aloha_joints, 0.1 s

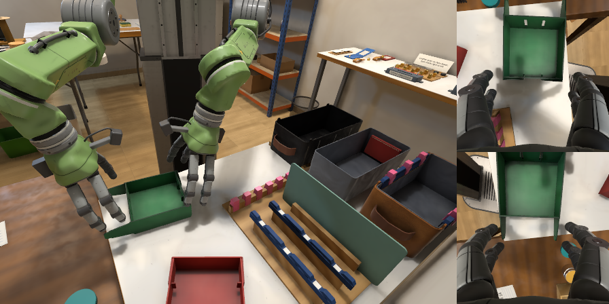R joints 10 -17 49 60 53 -118 18, 444 -208 72, -4 23 -97, 98 22 2, 111, tips 18 -66 147, 18 61 147, -18 61 147, -18 -61 147. L joints -27 -25 56 57 44 -91 62, 409 -45 68, 6 -34 -94, -98 -18 0, 126, tips 18 74 147, 18 -74 146, -18 -74 146, -18 74 146. Torso joints 841. Base. Camera 822 -70 455, -76 23 -60, 25 97 5
[-0.464, -0.439, 0.984, 0.994, 0.762, -1.592, 1.074, 1.00, 0.018, 0.074, 0.147, 0.018, -0.074, 0.146, -0.018, -0.074, 0.146, -0.018, 0.074, 0.146, 0.182, -0.294, 0.855, 1.041, 0.922, -2.064, 0.308, 0.88, 0.018, -0.066, 0.147, 0.018, 0.061, 0.147, -0.018, 0.061, 0.147, -0.018, -0.061, 0.147, 0.841, 0.000, 0.000, 0.000]

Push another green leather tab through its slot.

[-0.491, -0.410, 0.978, 0.970, 0.756, -1.587, 1.089, 1.00, 0.018, 0.074, 0.147, 0.018, -0.074, 0.146, -0.018, -0.074, 0.146, -0.018, 0.074, 0.146, 0.209, -0.210, 0.809, 0.987, 0.964, -2.062, 0.163, 0.75, 0.018, -0.058, 0.147, 0.018, 0.050, 0.147, -0.018, 0.050, 0.147, -0.018, -0.050, 0.147, 0.841, 0.000, 0.000, 0.000]
